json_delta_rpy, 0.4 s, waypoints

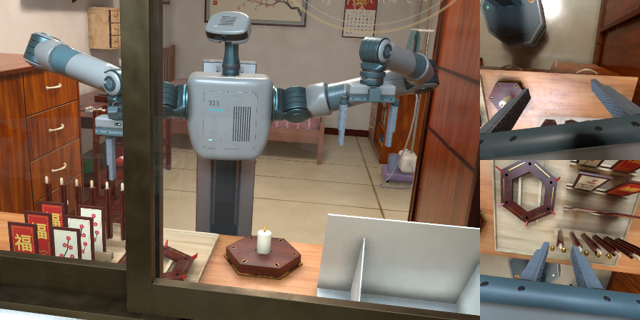R 512 -306 216, 0 0 -100, -20 -98 0, 46. L 463 378 322, 0 0 -100, 0 100 0, 128. Base. Camera 1818 -70 655, -96 6 -28, 5 100 4

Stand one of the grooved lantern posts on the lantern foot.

{"right": {"position": {"x": -0.6, "y": -0.9, "z": -9.9}, "rotation": {"roll": -0.1, "pitch": 0.0, "yaw": 0.0}, "grip": 0.25}, "left": {"position": {"x": -0.3, "y": -0.3, "z": 0.2}}, "base": {"forward": -0.2, "left": 0.0, "turn_left": 0.0}}
